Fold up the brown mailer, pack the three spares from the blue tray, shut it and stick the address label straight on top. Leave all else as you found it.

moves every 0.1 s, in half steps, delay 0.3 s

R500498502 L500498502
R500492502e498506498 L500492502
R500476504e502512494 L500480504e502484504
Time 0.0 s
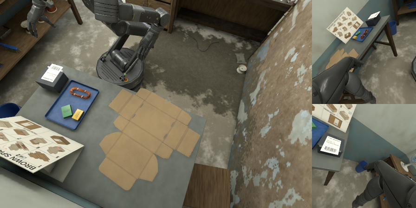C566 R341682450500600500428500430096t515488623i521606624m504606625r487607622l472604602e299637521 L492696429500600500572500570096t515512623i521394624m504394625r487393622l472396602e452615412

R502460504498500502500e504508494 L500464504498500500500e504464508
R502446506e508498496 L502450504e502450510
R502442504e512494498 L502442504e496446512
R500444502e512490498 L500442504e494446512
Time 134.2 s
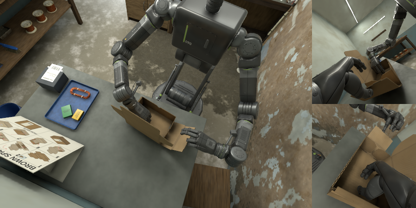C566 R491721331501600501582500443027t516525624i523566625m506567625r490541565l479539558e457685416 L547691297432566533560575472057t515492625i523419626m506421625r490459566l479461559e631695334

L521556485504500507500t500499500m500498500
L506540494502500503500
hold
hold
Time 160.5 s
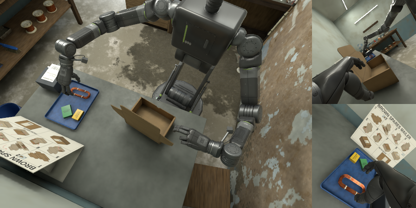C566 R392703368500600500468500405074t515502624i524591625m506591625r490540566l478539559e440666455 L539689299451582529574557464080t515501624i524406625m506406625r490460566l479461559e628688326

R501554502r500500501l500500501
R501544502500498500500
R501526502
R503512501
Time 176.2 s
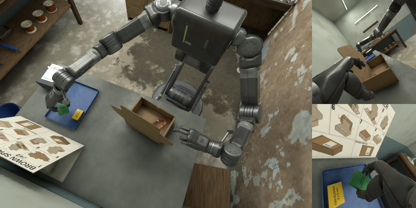C566 R380707338500600500408500462045t515516624i524576626m506576625r490542556l478541551e447664413 L539689298451582529574557464080t515501624i524406625m506406625r490460566l479461559e628688326

R577432525500454500500
R585440527500450500500
R583456524500446500500
R578474522501446497500
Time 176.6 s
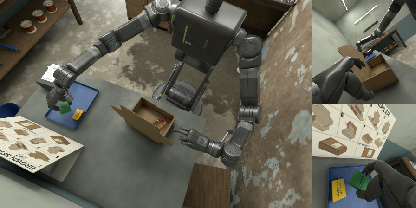C566 R385702339500600500413500451045t515516624i524576626m506576625r490542556l478541551e445666420 L539689298451582529574557464080t515501624i524406625m506406625r490460566l479461559e628688326

R576488521501444497500
R578492522501444497500e494500551
R579494524499446498500
R580494526499446498500
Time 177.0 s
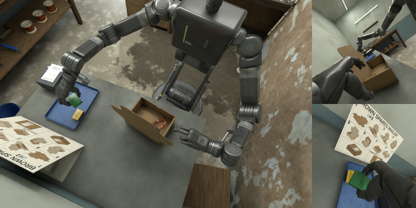C566 R402693344499600500436499423045t515516624i524576626m506576625r490542556l478541551e442668434 L539689299451582529574557464080t515501624i524406625m506406625r490460566l479461559e628688326

R581496525500444500500
R579496524502444499500
R579496524501444497500
R579496524499444498500
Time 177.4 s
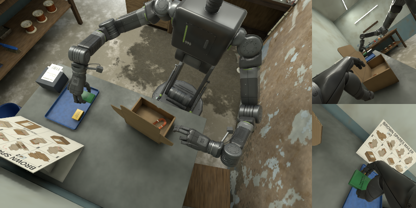C566 R417692349499600500470500405045t515516624i524576626m506576625r490542556l478541551e441669444 L539689298451582529574557464080t515501624i524406625m506406625r490460566l479461559e628688326

R580496523499446498500
R578496520502446499500
R577496514502446499500
R579498505499446498500
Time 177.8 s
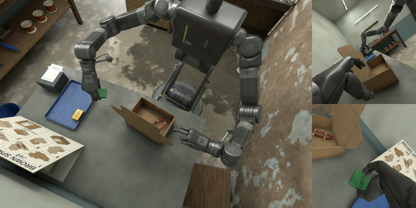C566 R433692353499600500508500400045t515516624i524576626m506576625r490542556l478541551e441669449 L539689298451582529574557464080t515501624i524406625m506406625r490460566l479461559e628688326

R590498489499456498500
R600498471500468500500
R602498456502476499500
R600500445502480499500
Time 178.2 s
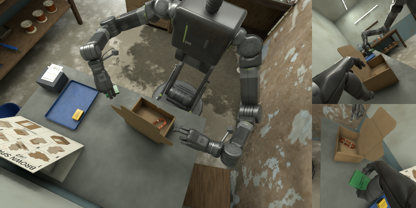C566 R449692356500600500545500411045t515516624i524576626m506576625r490542556l478541551e442670448 L539689298451582529574557464080t515501624i524406625m506406625r490460566l479461559e628688326

R599500439500480500500
R599502439498480501500
R595512441499480498500
R588526445499480498500
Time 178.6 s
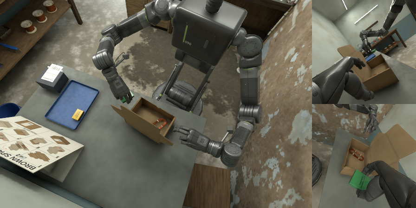C566 R469692348500600501562500421045t515516624i524576626m506576625r490542556l478541551e444674435 L539689298451582529574557464080t515501624i524406625m506406625r490460566l479461559e628688326

R565556460500486500500
R538584478498494501500
R517594494
R504582500
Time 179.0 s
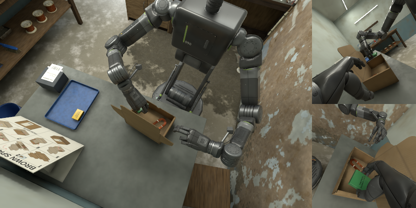C566 R489695335500600501573500431045t515516624i524576626m506576625r490542556l478541551e452677417 L539689298451582529574557464080t515501624i524406625m506406625r490460566l479461559e628688326

R501566502
R499550503t500513498i499493498m500493498r500501500
R499526503t500505500i500498500m500498500
Rt500499500i500501500m500501500r500499500
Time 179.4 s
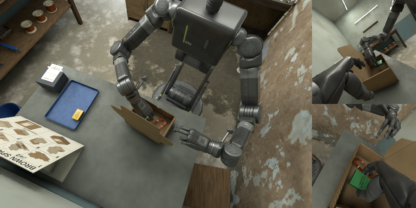C566 R494713332500600500574500433045t515516624i524576626m506576625r490542556l478541551e457685417 L539689298451582529574557464080t515501624i524406625m506406625r490460566l479461559e628688326

Rt500499500i500502500r500499500
Rt500499500i500502500m500502500
Rt500498500i500502500m500502500
Rt500495500i500506500m500506500r500500501l500499501
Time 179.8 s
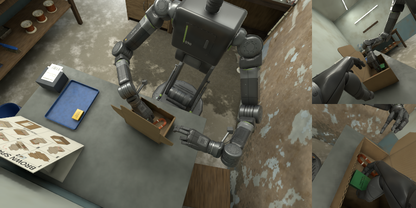C566 R494720332500600500574500433047t515514624i524577626m506577626r490542556l478541551e458687419 L539689298451582529574557464080t515501624i524406625m506406625r490460566l479461559e628688326

Rt500493500i500509500m500509500r500498503l501498503
Rt500495500i500507500m500507500r500499506l501498505
hold
Rr500500503
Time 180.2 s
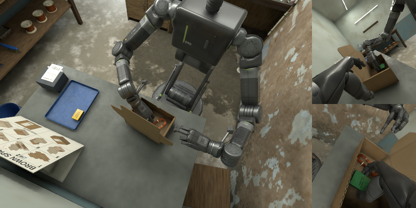C566 R494720332500600500574500433053t515512624i523580626m506580626r490542556l478541551e458687419 L539689298451582529574557464080t515501624i524406625m506406625r490460566l479461559e628688326

Rr500500502l500500502
Rr500500502
Rr500500502l500500502
Rr500500502
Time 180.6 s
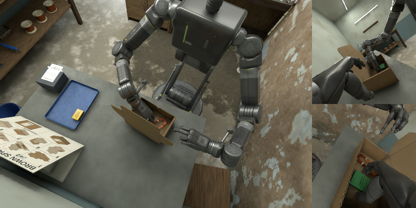C566 R494720332500600500574500433065t515507624i524587626m506587625r490540563l478539557e458687419 L539689298451582529574557464080t515501624i524406625m506406625r490460566l479461559e628688326

Rr500500502l501500502
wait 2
R501464502
R499426503
R495400503
R489394509t500497500i500503500m500503500
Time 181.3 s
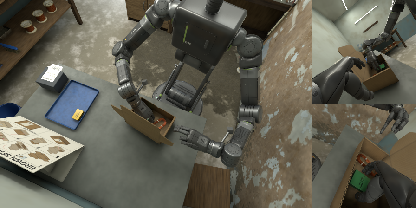C566 R494719332500600500574500433065t515507624i524587626m506587625r490540566l479539559e458687419 L539689298451582529574557464080t515501624i524406625m506406625r490460566l479461559e628688326

R465406524500508500500t500492500i500509500m500509500
R440428540500516500500t500491500i500509500m500509500
R419460555502520499500
R409482561502520499500
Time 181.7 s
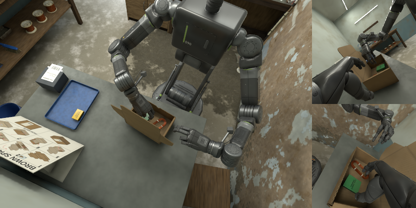C566 R492699333500600500574500433068t515505624i524589626m506588626r490540566l479539559e454681416 L539689298451582529574557464080t515501624i524406625m506406625r490460566l479461559e628688326

R405496564502522499500
R405496564500522500500
R406496561500522500500e477474588
R405496559500522500500
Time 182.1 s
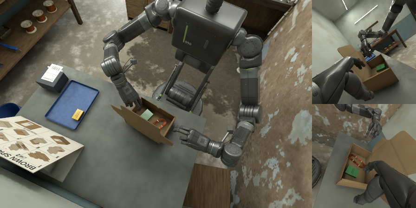C566 R475692344500600500564500423084t515497624i524596626m506596625r490540566l479539559e447676427 L539689298451582529574557464080t515501624i524406625m506406625r490460566l479461559e628688326

R401500545500526500500
R396506527500532500500
R395510494501540502500
R397514470501546502500
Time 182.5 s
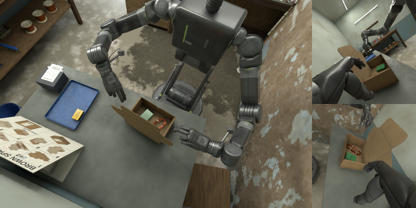C566 R455692356500600500550500413084t515497624i524596626m506596625r490540566l479539559e442671445 L539689298451582529574557464080t515501624i524406625m506406625r490460566l479461559e628688326

R402516452501550502500
R403518447500550500500
R404518444498550501500
R407518445499548503500
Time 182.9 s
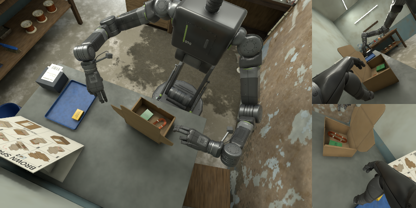C566 R433695354500600500523500403084t515497624i524596626m506596625r490540566l479539559e441669449 L539689299451582529574557464080t515501624i524406625m506406625r490460566l479461559e628688326

R408518447499548503500
R411516447499546503500
R421514453499542503500
R437510459499534503500
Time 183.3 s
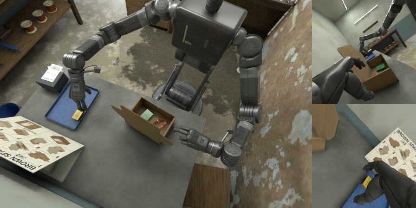C566 R413699343501600500488500401084t515497624i524596626m506596625r490540566l479539559e442670438 L539689298451582529574557464080t515501624i524406625m506406625r490460566l479461559e628688326

R464504476499522503500
hold
R502496499
hold
